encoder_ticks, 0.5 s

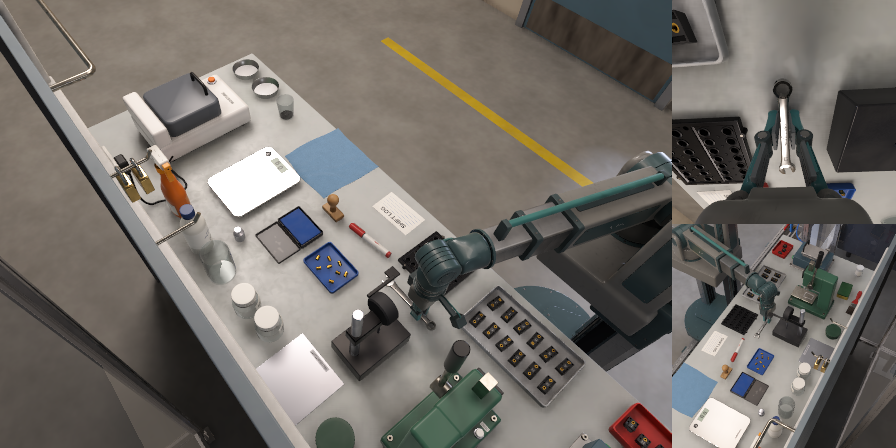R joints -74 95 74 74 0 -95 74, 216 582 16, 0 0 -100, 1 100 0, 12. Torso joints 598. Base. Camera -12 1018 1042, 44 -35 -83, -62 -79 0
1205,3132,74,74,2048,966,2895,12,598,0,0,2048

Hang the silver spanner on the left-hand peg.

1212,3218,75,75,2053,903,2934,0,598,0,0,2048
